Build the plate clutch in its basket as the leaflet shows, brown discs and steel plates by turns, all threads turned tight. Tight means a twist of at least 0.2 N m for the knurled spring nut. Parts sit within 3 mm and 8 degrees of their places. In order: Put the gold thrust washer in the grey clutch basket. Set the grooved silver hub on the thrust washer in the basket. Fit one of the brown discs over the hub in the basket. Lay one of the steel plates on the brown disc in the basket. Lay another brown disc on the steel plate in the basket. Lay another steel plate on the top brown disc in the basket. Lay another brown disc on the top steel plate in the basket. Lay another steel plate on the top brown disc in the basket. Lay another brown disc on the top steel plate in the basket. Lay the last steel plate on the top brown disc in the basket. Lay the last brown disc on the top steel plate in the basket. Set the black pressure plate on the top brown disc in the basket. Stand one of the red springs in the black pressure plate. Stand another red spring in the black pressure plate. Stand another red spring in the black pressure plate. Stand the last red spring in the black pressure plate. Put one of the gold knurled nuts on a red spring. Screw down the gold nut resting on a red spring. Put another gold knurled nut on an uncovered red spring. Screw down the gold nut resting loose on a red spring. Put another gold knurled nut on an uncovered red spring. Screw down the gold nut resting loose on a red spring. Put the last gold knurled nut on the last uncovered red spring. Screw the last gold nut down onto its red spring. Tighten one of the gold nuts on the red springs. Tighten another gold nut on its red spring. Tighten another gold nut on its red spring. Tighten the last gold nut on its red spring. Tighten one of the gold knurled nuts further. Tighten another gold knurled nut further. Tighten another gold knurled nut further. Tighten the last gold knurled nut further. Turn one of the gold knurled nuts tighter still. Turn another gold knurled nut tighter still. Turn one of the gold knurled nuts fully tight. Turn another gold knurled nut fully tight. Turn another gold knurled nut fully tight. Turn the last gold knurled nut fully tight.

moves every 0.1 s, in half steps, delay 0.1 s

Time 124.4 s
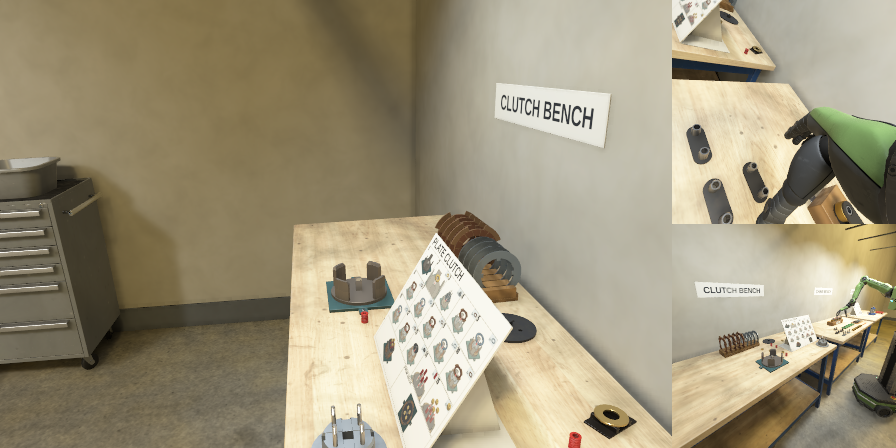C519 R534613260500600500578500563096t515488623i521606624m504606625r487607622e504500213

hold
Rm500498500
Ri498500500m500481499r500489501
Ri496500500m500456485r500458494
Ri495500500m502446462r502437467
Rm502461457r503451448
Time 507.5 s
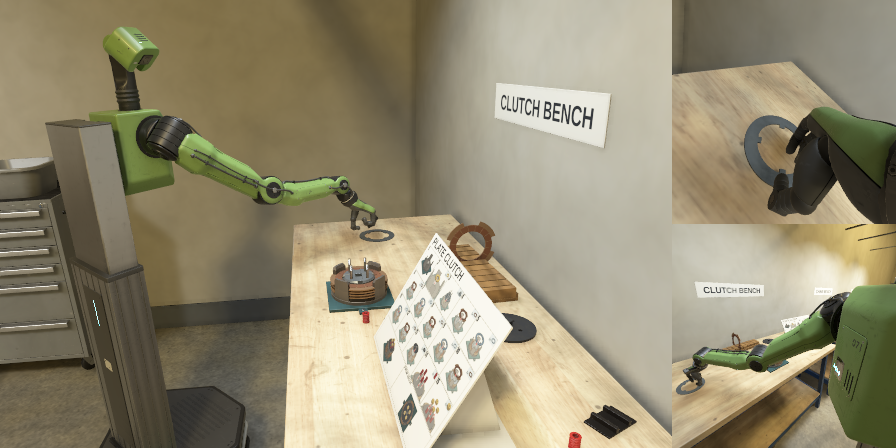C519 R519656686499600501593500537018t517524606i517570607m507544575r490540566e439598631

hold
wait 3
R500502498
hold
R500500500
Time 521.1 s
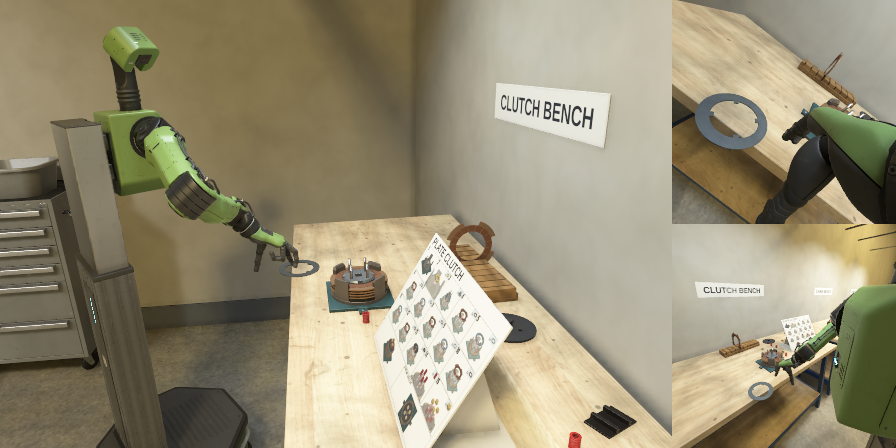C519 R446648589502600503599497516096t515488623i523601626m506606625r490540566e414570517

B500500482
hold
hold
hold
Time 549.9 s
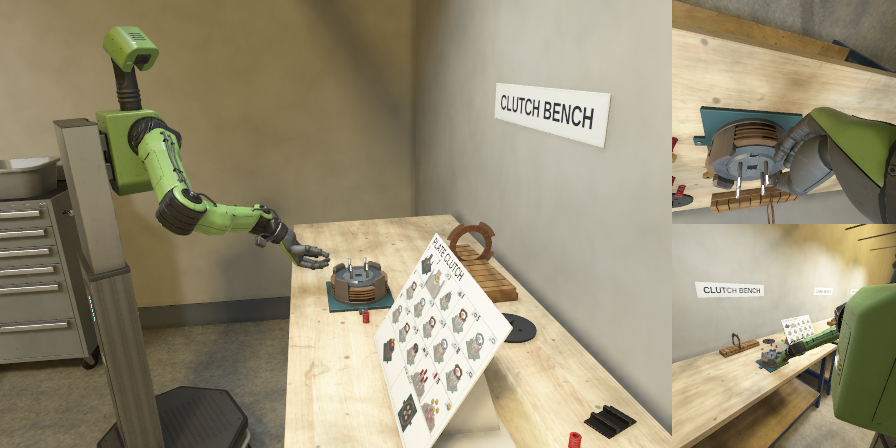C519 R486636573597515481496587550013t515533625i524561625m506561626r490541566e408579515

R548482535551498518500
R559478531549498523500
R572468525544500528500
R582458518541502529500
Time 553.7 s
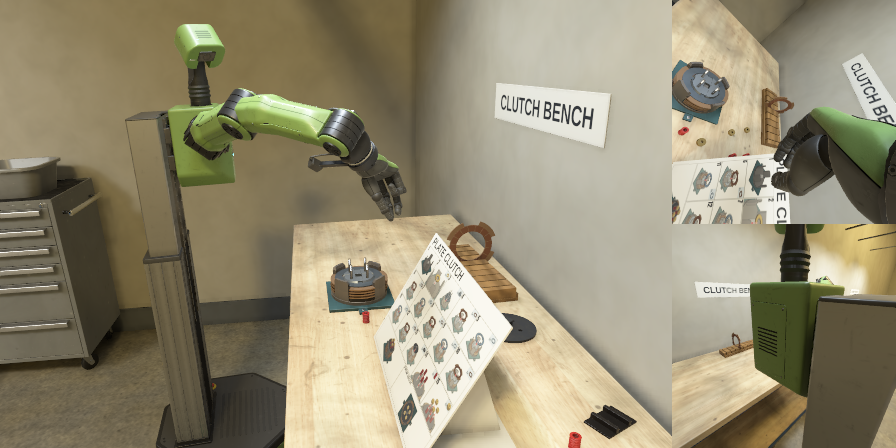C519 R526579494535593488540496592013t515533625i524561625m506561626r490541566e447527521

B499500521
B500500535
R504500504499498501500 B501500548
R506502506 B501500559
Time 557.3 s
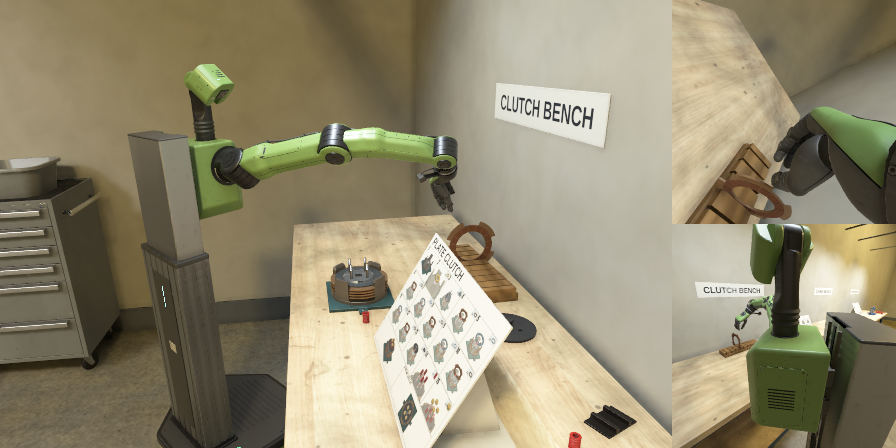C519 R578609595536593509483497599013t515533625i524561625m506561626r490541566e498555575

R500536500e501542502
R500528500e501536502
Re501520502
R499502502
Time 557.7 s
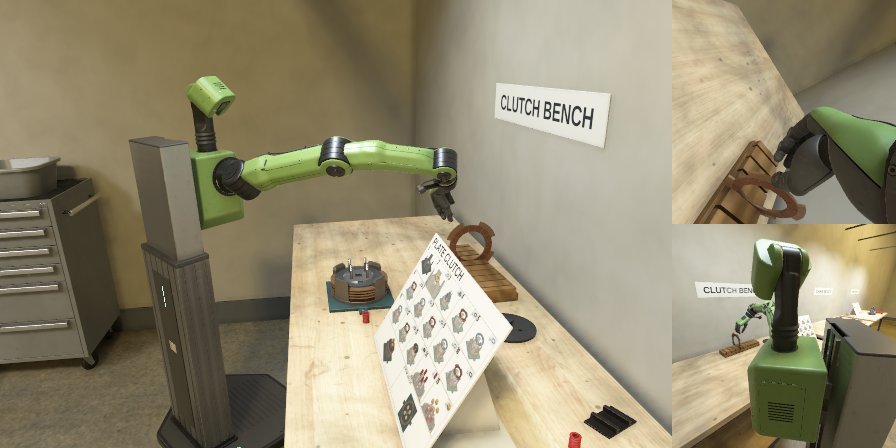C519 R578616595536593509483497599013t515533625i524561625m506561626r490541566e498563575

hold
hold
R500502500
hold
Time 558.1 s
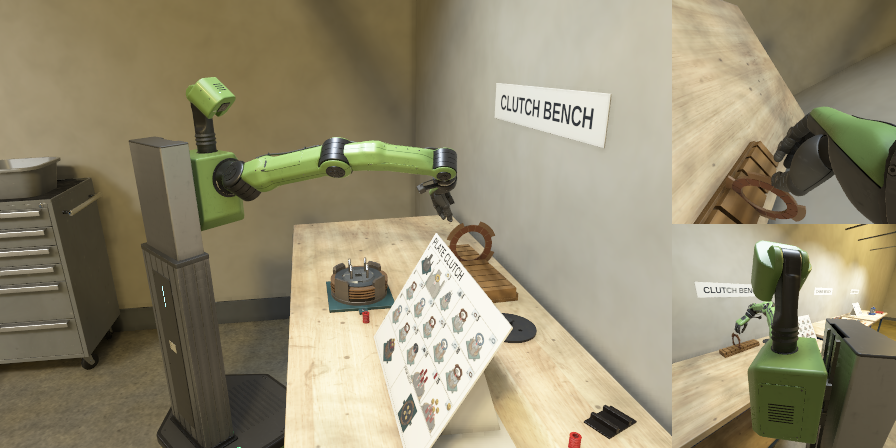C519 R578615595536593509483497599013t515533625i524561625m506561626r490541566e498564575

R506512505501502496500
R513526509499504490500
R517534509500504487500
R517532507500504487500
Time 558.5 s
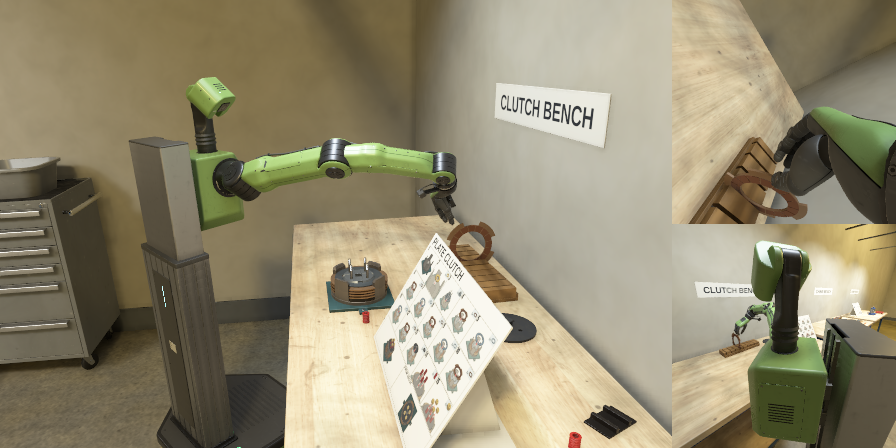C519 R580619596540591508484498599013t515533625i524561625m506561626r490541566e498565575

R511522503499502490500
hold
hold
hold
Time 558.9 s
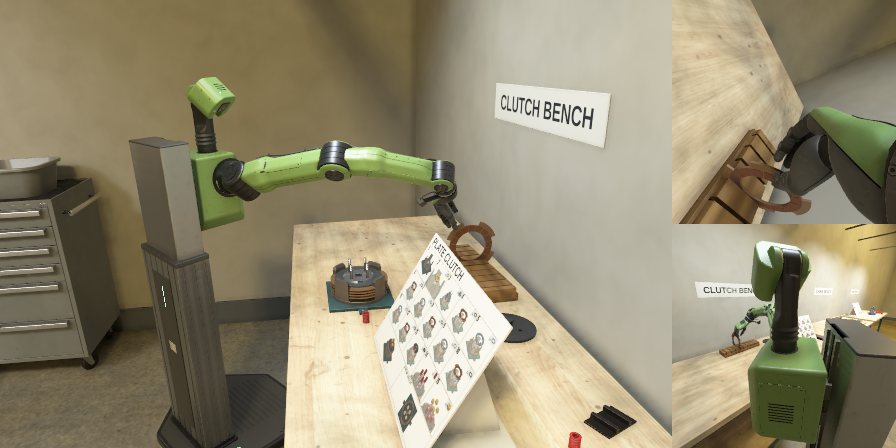C519 R582623597545589508486499599013t515533625i524561625m506561626r490541566e498566573

hold
R504504501501502496500
R509510502500502492500
R509514503500502492500
R509514503500502492500
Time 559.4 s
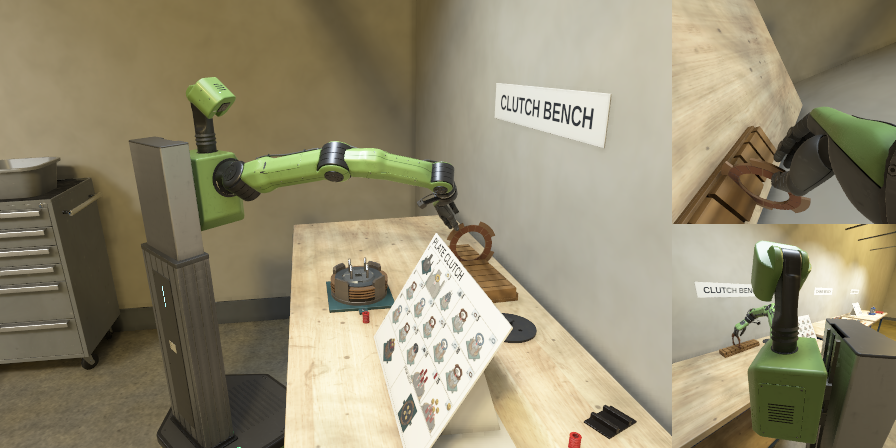C519 R584624597548587507486499599013t515533625i524561625m506561626r490541566e497566573

R509514502499502490500
R509512502500502492500
hold
hold
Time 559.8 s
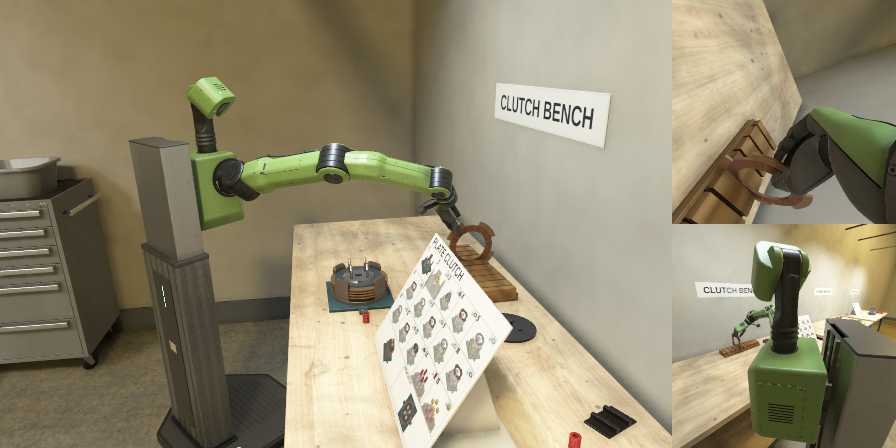C519 R586627597553584506488500599013t515533625i524561625m506561626r490541566e497567571

hold
Rt500506500i500495500m500494500
hold
Rt500506500i500494500m500494500
Rt500506500i500494500m500494500
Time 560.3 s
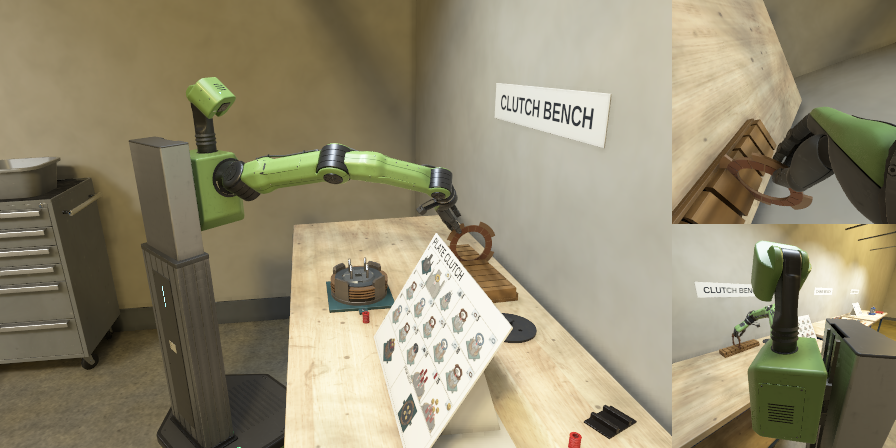C519 R586627597553584506488500599004t515538625i524556626m506556626r490541566e497567571

Rt500503499i500497500m500498499
Rt501510496i499496498m500496497r500500499
Rt502519492i498493496m499492495r500500497
Rt503523490i497490495m499489494
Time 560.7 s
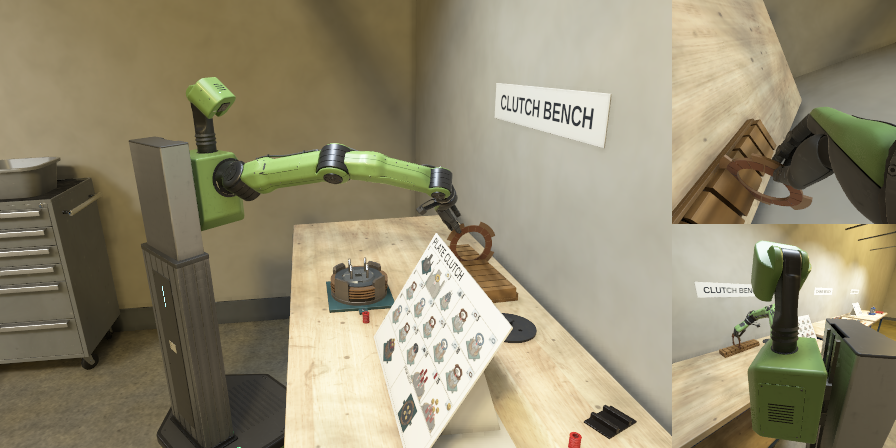C519 R586627597553584506488500599000t515539624i524554626m507554625r490541566e497567571

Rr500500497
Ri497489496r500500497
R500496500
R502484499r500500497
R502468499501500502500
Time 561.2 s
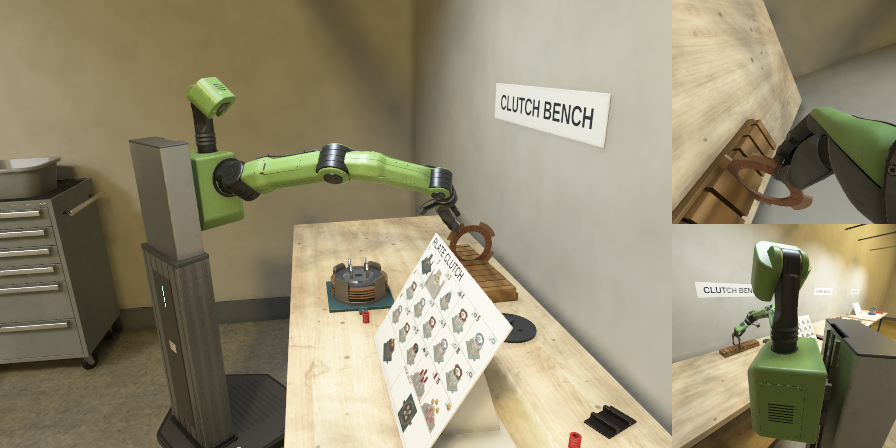C519 R586627597553584506488500599000t515541624i523554625m507554625r490541561e497567571

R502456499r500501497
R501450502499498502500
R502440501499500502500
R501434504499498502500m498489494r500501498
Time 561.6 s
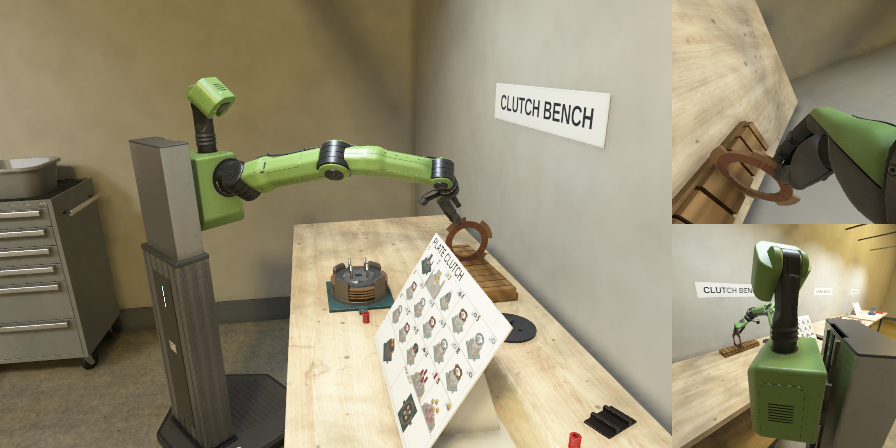C519 R586619597552585507487500599000t515541624i523554625m507554625r490542558e497565573

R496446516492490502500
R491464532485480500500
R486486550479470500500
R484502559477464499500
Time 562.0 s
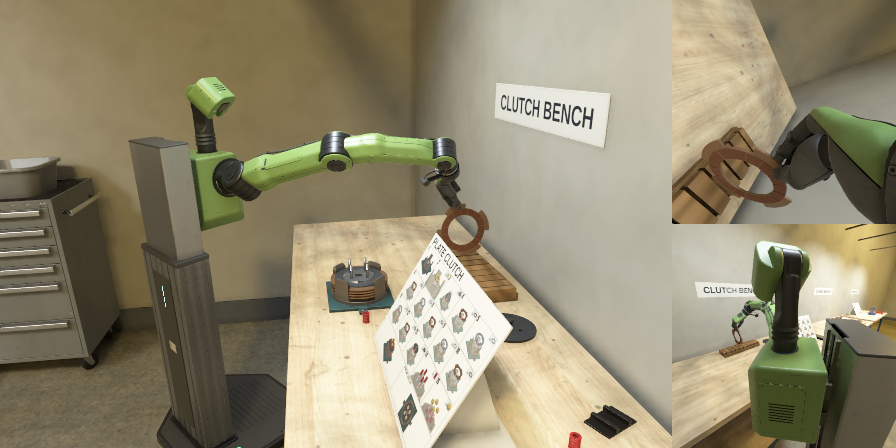C519 R586608600550586506480505598000t515541624i523554626m506553625r490542556e499560579

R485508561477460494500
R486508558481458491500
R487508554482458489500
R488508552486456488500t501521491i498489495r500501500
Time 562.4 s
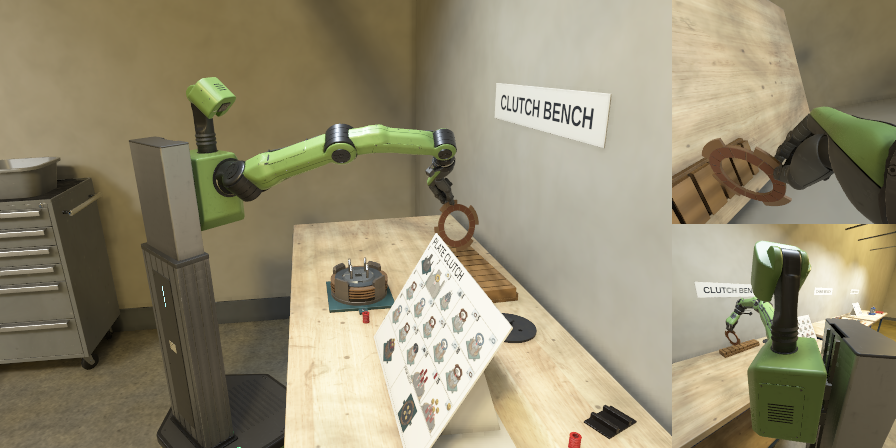C519 R583609613552585506455521587000t515541624i523554626m506553625r490542556e501556589

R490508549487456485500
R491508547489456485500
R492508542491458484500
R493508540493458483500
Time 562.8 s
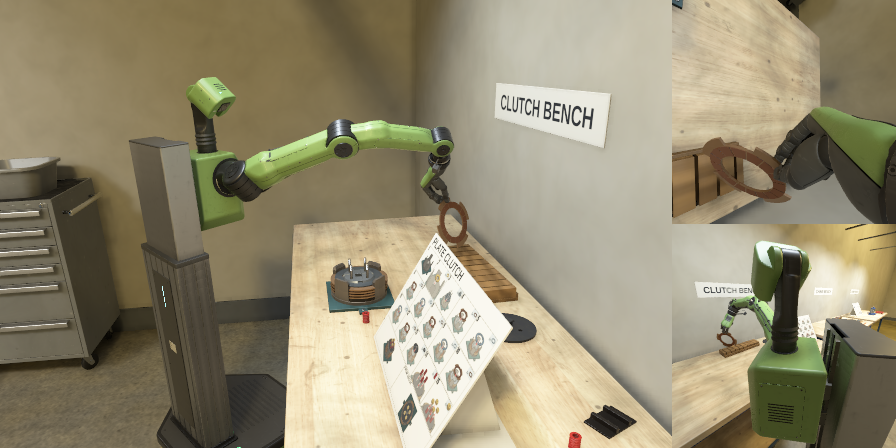C519 R581611623557581515433535566000t515541624i524554625m506553625r490543556e502554596

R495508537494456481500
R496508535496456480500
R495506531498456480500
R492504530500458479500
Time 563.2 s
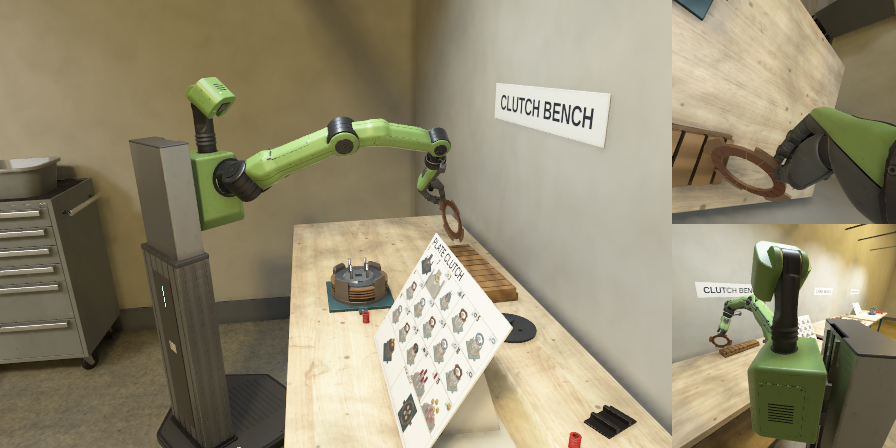C519 R580613632560574530421547540000t515541624i524554625m506553625r490543556e502553600

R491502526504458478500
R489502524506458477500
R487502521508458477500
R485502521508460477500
